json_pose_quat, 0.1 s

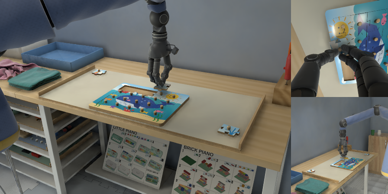R 797 -150 81, 1 0 -100, -100 3 -1, 1, tips 0 -13 177, 15 13 179, -15 8 177. Camera -133 -891 570, 67 60 -43, 65 -76 -4
{"arm": {"position": [0.797, -0.150, 0.081], "rotation": [0.001, -0.698, 0.716, -0.004], "gripper": 0.001, "thumb": [0.000, -0.013, 0.177], "index": [0.015, 0.013, 0.179], "middle": [-0.015, 0.008, 0.177]}}

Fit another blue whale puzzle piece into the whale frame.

{"arm": {"position": [0.775, -0.111, 0.075], "rotation": [0.000, -0.668, 0.744, 0.001], "gripper": 0.000, "thumb": [0.000, -0.009, 0.175], "index": [0.015, 0.007, 0.177]}}
